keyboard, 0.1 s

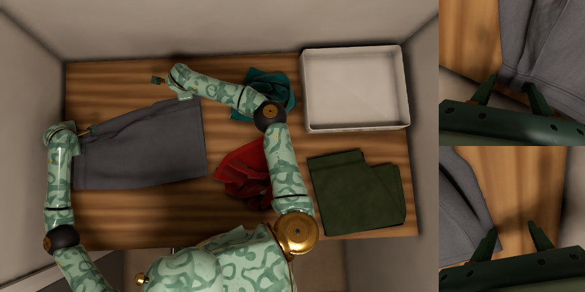R -126 1196 383, -5 98 20, -17 -21 96, 60. L -498 1197 196, -18 97 18, 16 21 -96, 60. Base. Camera 2025, 0 99 14, 100 0 0

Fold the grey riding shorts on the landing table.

R> a2 r8 L> d1 r9 w2 k1 x1
